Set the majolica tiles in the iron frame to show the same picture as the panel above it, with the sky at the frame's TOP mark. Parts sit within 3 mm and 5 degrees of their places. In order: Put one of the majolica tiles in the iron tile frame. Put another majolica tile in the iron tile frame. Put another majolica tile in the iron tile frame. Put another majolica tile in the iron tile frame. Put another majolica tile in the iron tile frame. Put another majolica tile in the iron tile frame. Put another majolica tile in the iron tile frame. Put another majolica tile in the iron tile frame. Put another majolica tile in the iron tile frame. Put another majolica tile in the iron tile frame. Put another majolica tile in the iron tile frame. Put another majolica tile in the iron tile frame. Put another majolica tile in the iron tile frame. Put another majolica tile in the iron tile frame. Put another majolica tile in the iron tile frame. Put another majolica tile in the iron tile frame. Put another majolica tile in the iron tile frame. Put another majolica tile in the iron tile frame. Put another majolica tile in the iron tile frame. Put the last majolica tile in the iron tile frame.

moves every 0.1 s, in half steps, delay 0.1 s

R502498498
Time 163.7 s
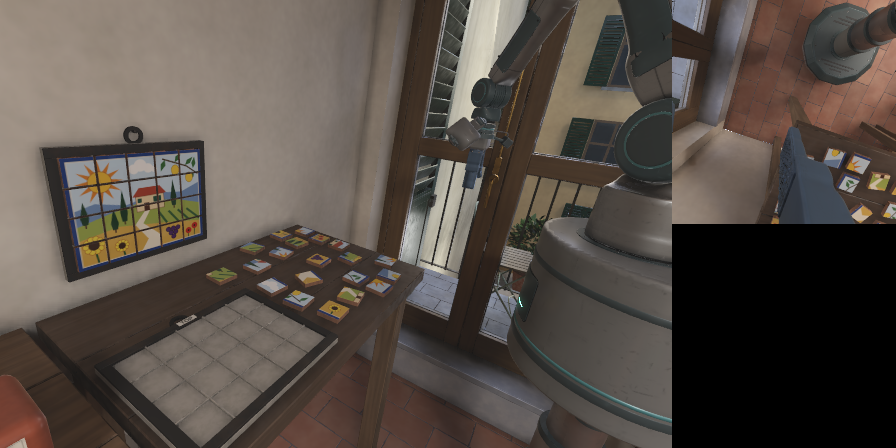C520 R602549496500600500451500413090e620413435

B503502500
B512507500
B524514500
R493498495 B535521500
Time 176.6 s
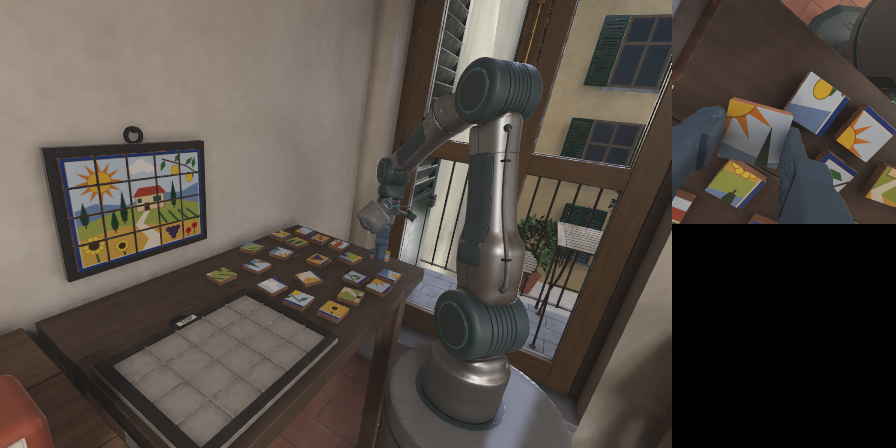C520 R541605476498600493483493402055e569489406

R436496401498434500500
R436496402498434500500
R434496403498434500500
R434496405496434501500
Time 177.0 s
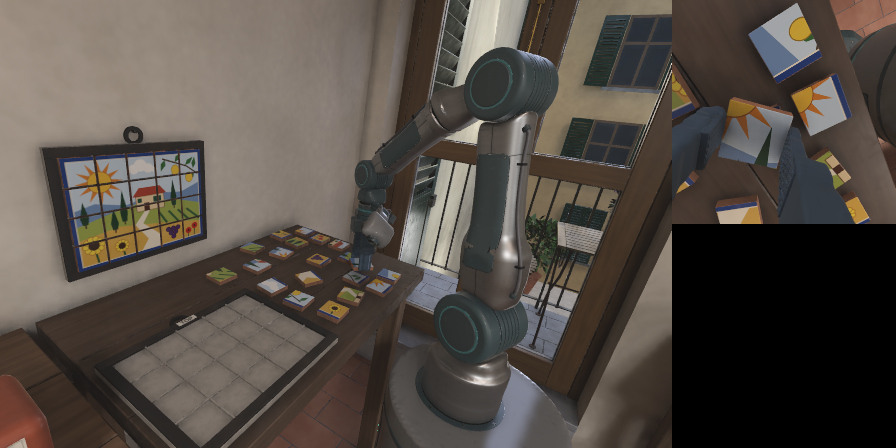C520 R528605456503600494529493404055e569487395

R433496407496434501500
R431498410498434502500
R430498412498434502500
R428496412498434500500
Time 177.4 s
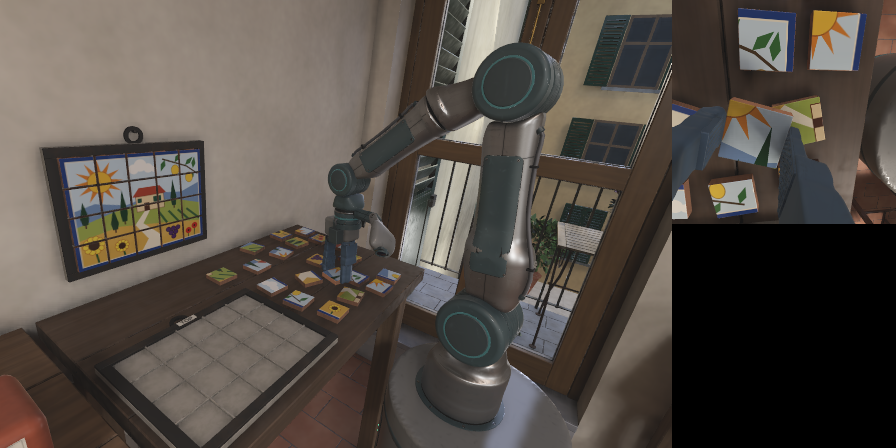C520 R514605437506600495569492428055e569486390

R426496413498434500500
R424498415498434500500
R424498415496434501500
R420496416496434501500
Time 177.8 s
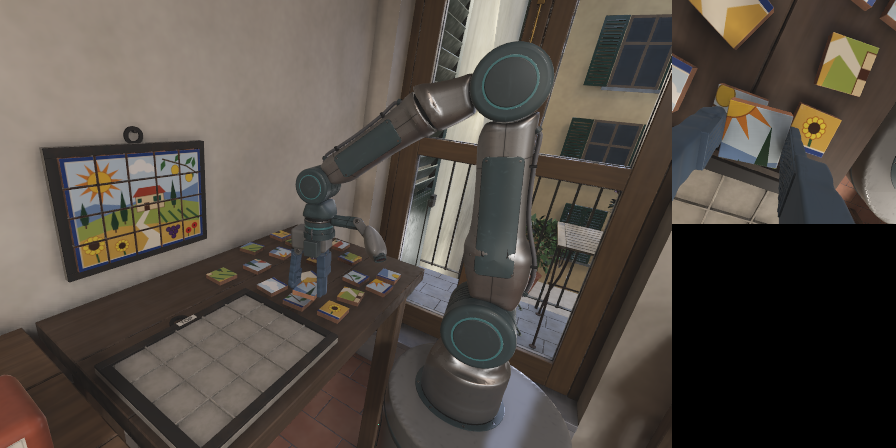C520 R499605420509600499594491468055e565487389

R420496416498434502500
R418498416498434502500
R416498417498434502500
R412498417498434500500
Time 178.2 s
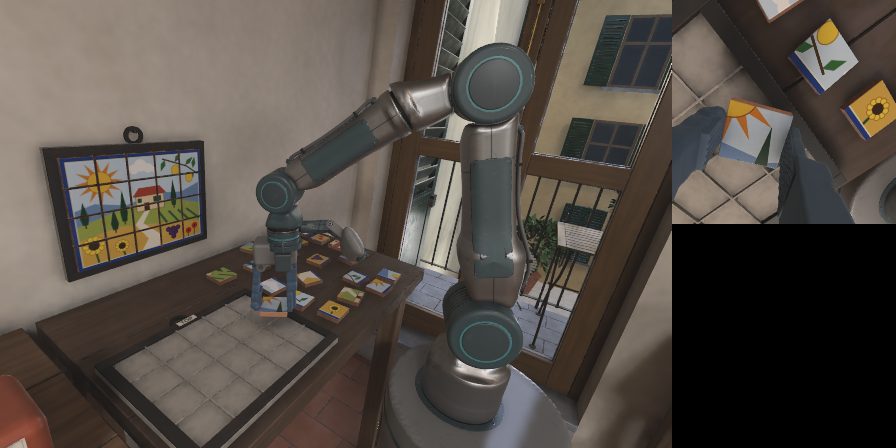C520 R483604403509600502599491514055e555488387

R412498417498434500500
R415498421498434500500
R421500428498436502500
R431502440498442502500
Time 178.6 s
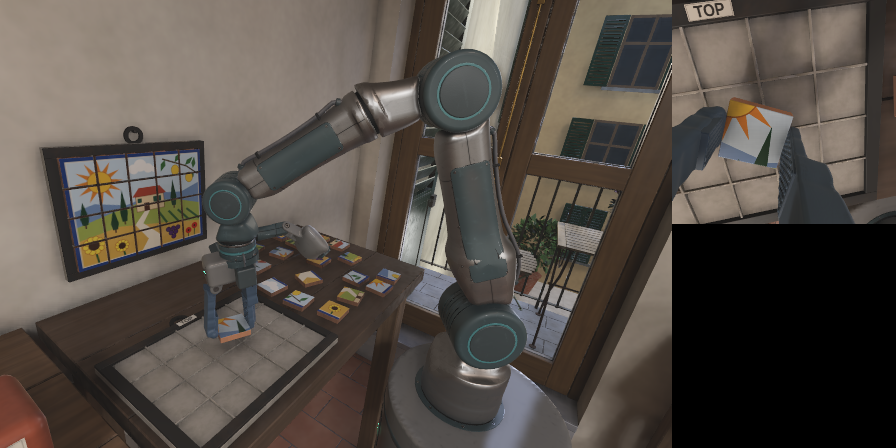C520 R466604386508599506581490558055e542492383

R446504454498452502500
R464504470498468502500
R478504484498482502500
R491502494498490502500
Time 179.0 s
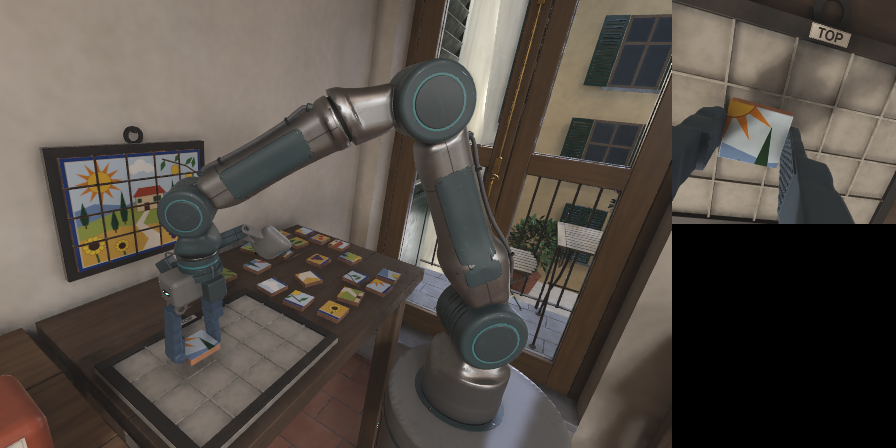C520 R454605376506600508557490582055e533496379

R497500496
hold
hold
hold
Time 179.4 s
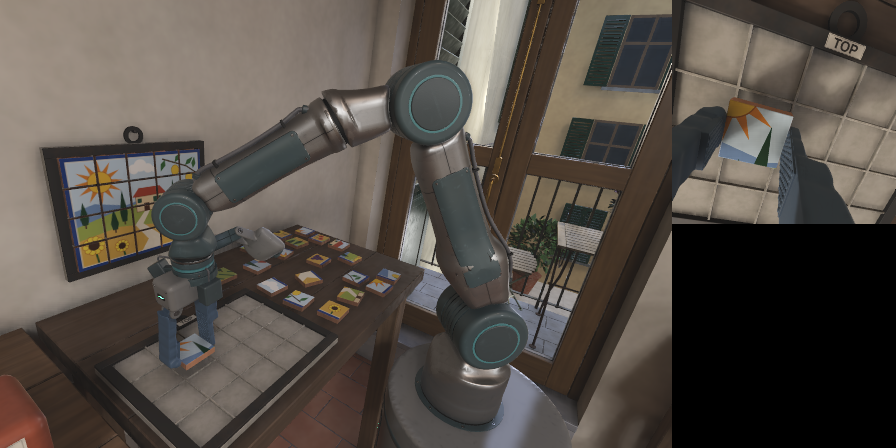C520 R452606374504600507553491584055e532496378

hold
R502498502
R503498504
hold
R505496503
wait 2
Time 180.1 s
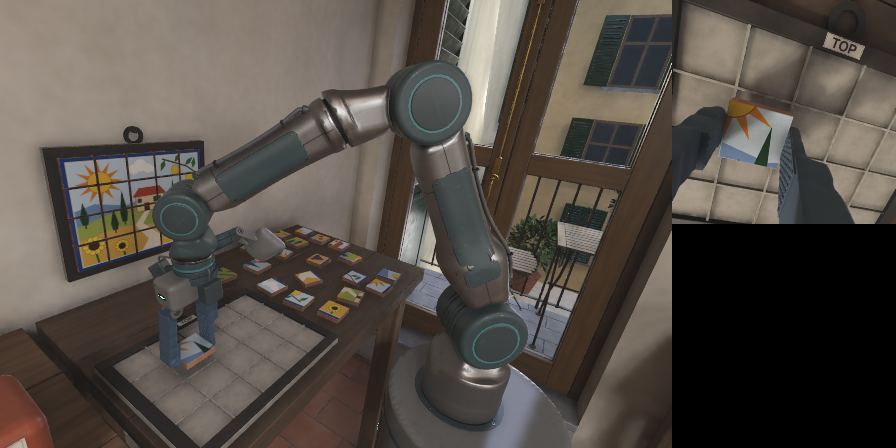C520 R452606375504600507553491584055e532496379

R498504502
R494510503500500498500
R496512501
R500510500
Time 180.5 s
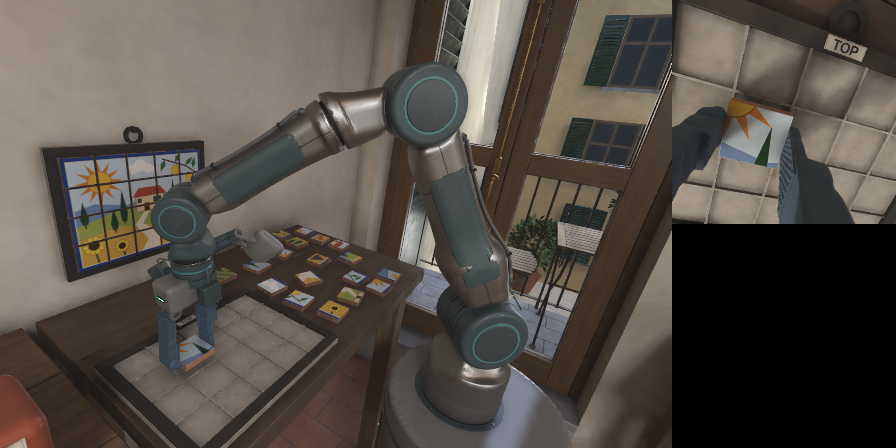C520 R452608375505600507553491584055e531497379

R504510499
R502510502
R502508502
R502506502
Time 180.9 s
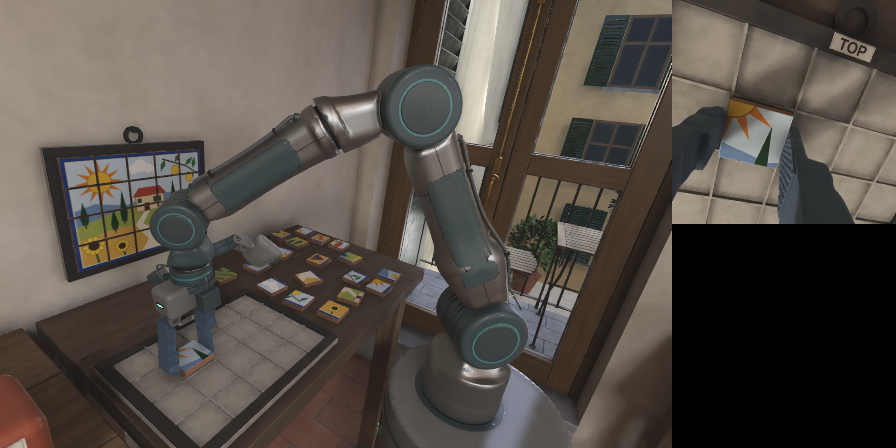C520 R451610375505600507553491584055e529498378

hold
hold
hold
R502498500502500500510
R502498500502500500506
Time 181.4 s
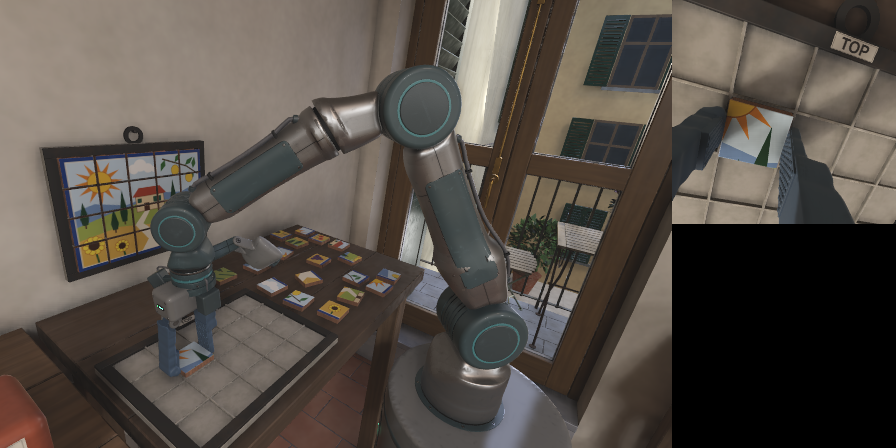C520 R451611375505600507553491584055e529498378

hold
R502498500
R502486502
R502462502
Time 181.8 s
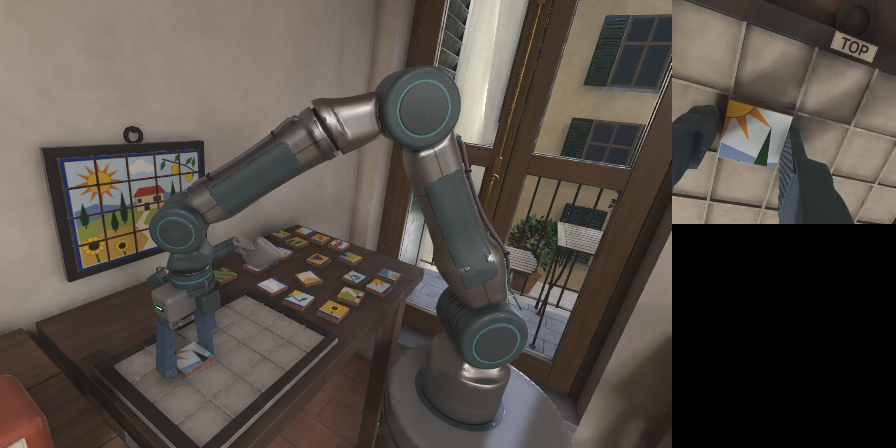C520 R452611375505600508553490584061e529498378

R505452505498502500500
R507462513498508500500
R510478529500520500500
R511486547500534500500
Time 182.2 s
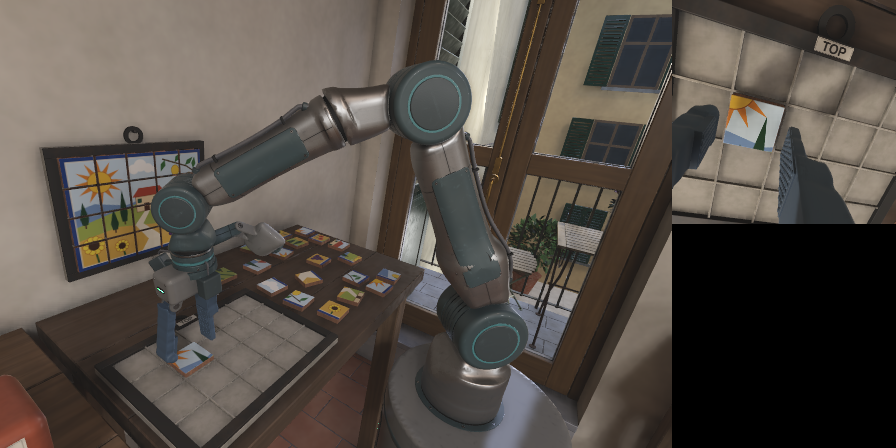C520 R452604377506600507557491582061e532496379

R518490572500544500500
R521496598500548500500
R520500612500550502500
R519502617500552502500
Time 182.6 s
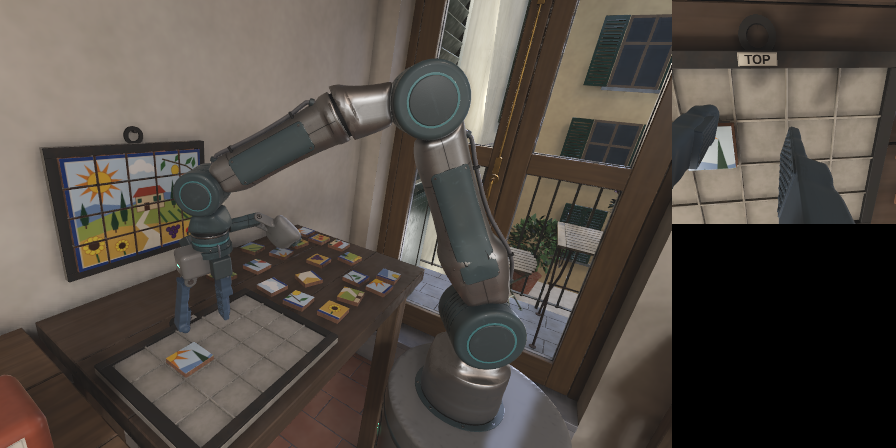C520 R455603393507600505579491561061e534495384

R519500619502552500500
R519500619502550500500
R517502617502550500500
R515502617502550500500
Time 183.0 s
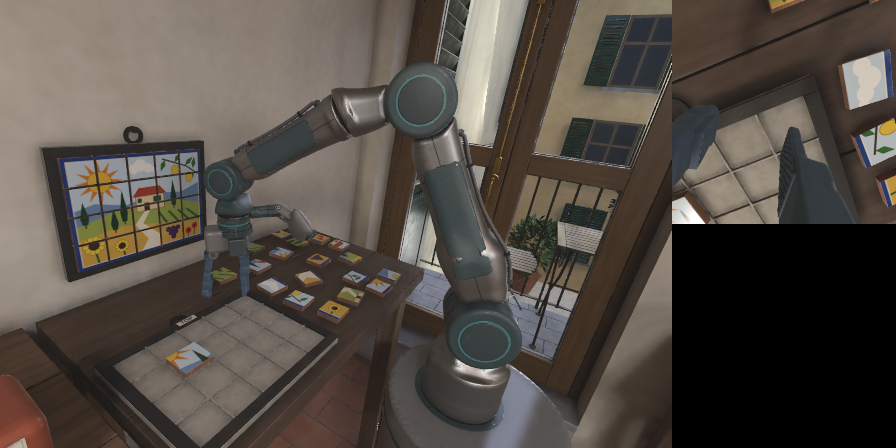C520 R458604417508600502596492528061e535496393

R513502618502552500500
R513502616502552500500
R511502610502550502500
R510504602502550502500
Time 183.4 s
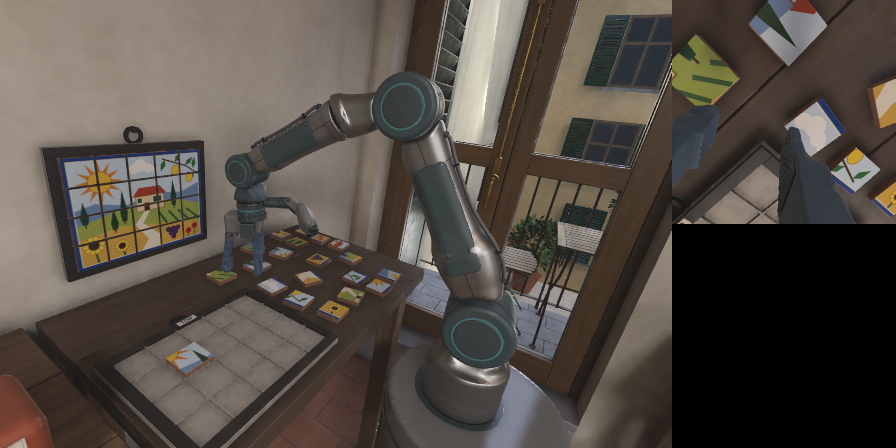C520 R461604441508600499599491492061e533498403

R507506588502548502500
R504508571502546500500
R501510549502538500500
R502510530502526500500
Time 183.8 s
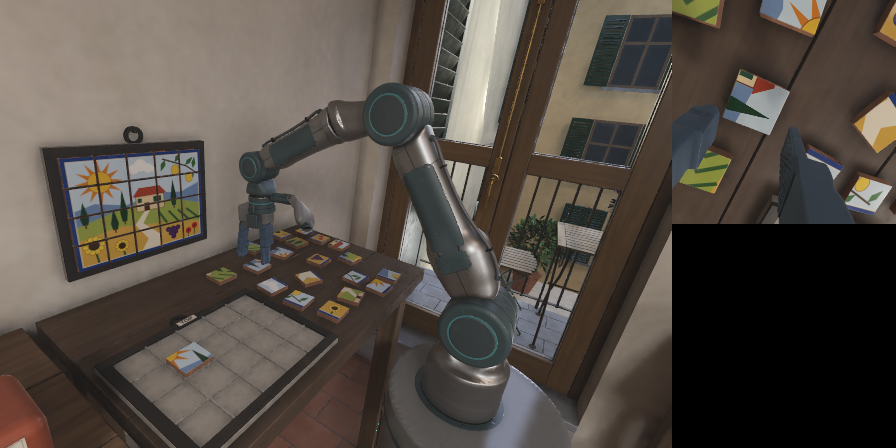C520 R462606458507600497591492459061e530502413

R503508516500514502500
R501502506500506502500
R500500500
hold
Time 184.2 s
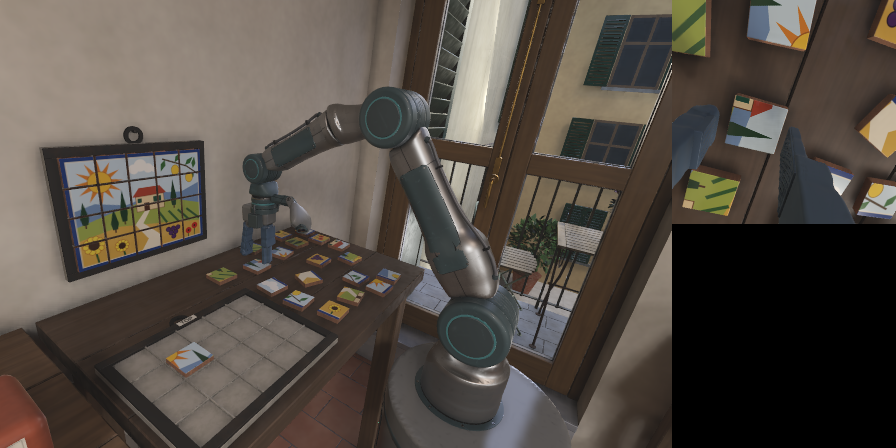C520 R462608461506600496587492450061e529504415

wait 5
R502496498
hold
R502498498
hold
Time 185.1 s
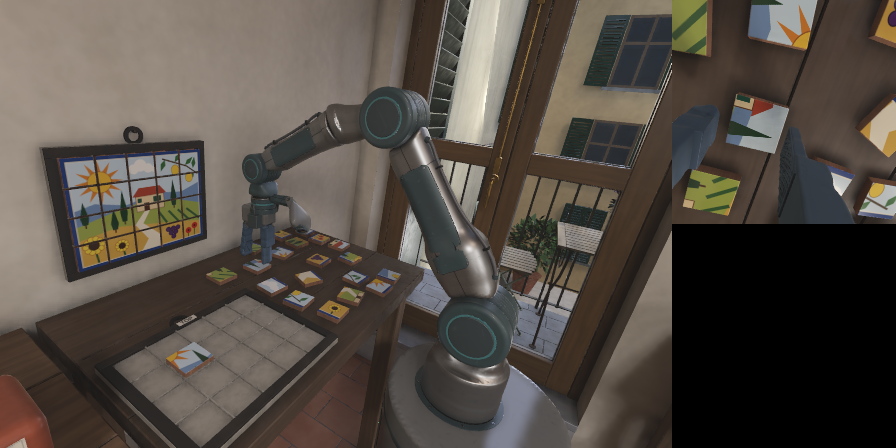C520 R462608461506600496587493451061e529504415

hold
R502512498
R502528498
R502532498
R502524500
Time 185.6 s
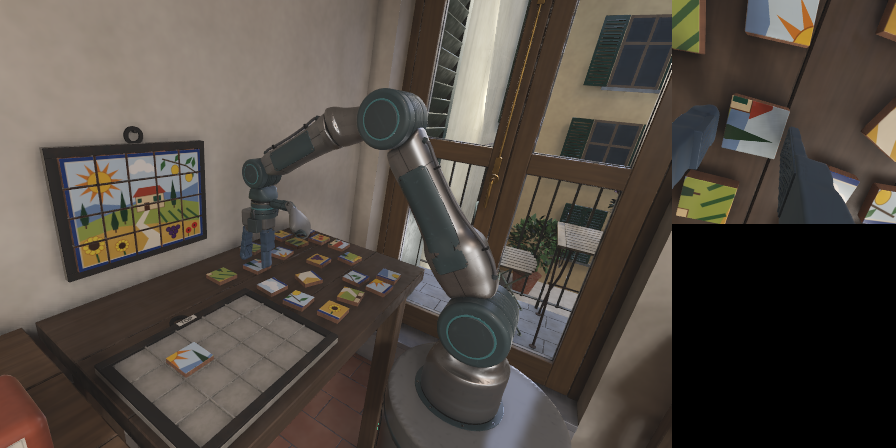C520 R462612461506600496587492451061e528504416

R502512500
R502504500500500500490
hold
hold
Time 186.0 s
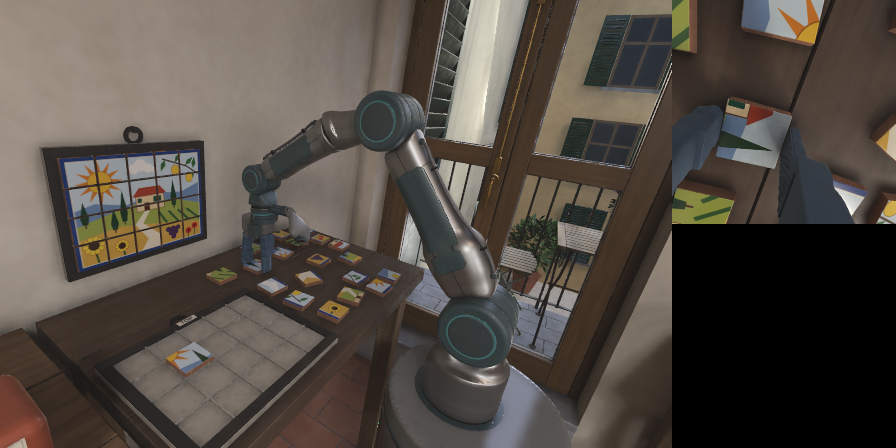C520 R462615461506600496587492451055e527505417

hold
R502492498
R502470498500500500494
R500448498500502500500
R500450492500508500500
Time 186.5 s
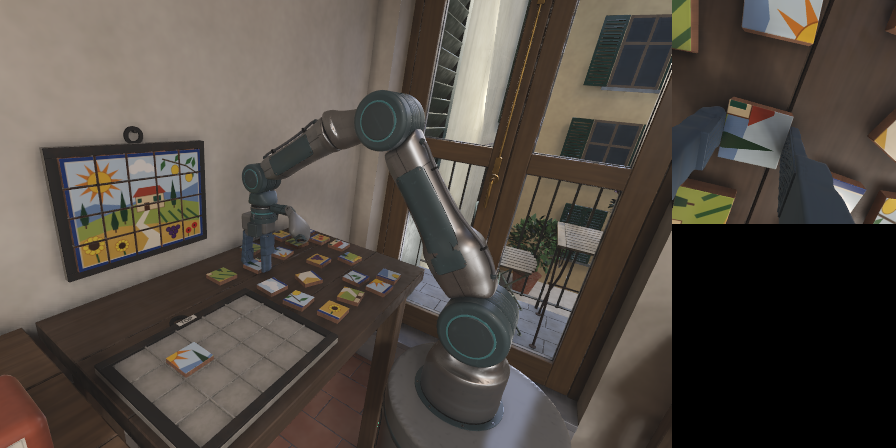C520 R462613461507600496587492451055e528505416

R502470479500514500500
R501486461500528500500
R499490445500542500500
R497492435500558500500
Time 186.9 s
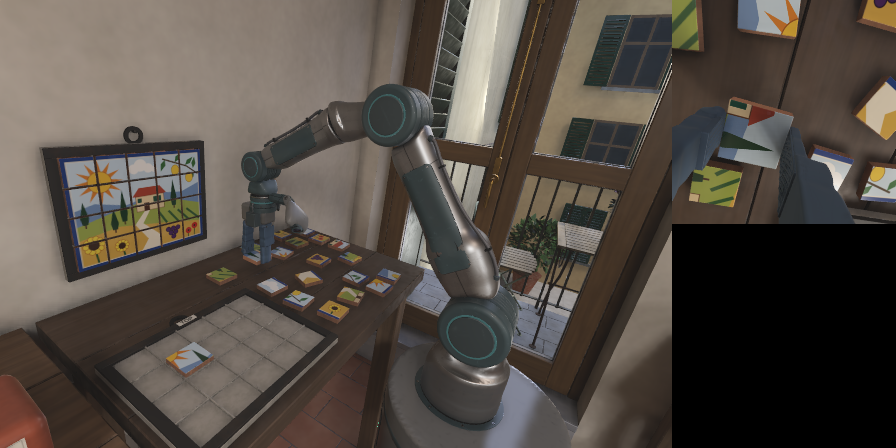C520 R462606457506600495581492441055e530502413

R495494434500570500500
R493496434500576500500
R490496437498576500500
R490496441498576500500
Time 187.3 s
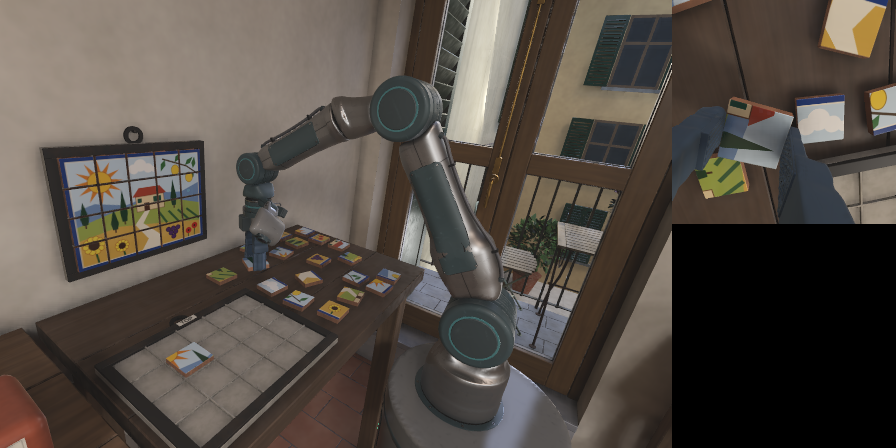C520 R460605444504600494545493411055e533499407

R491496443498576500500
R491496445500576500500
R490496447500576500500
R490496449500576502500
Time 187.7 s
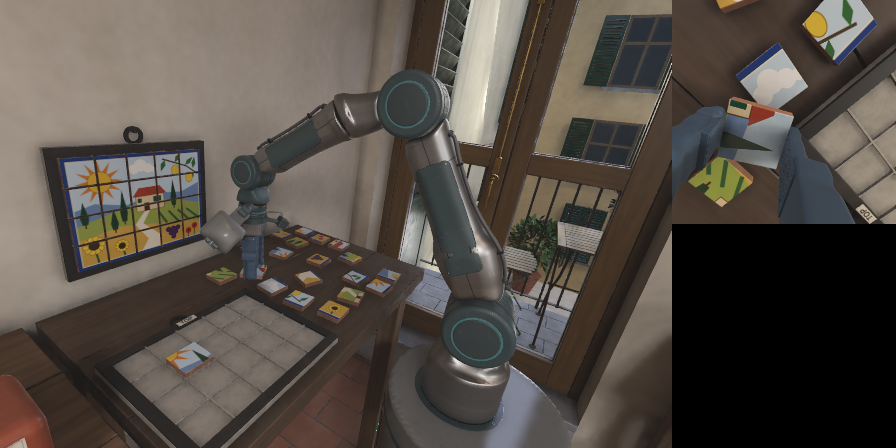C520 R458605432500600492493492401055e535497402

R491496453500576502500
R493496454498574502500
R493496456498574500500
R494496460500576500500
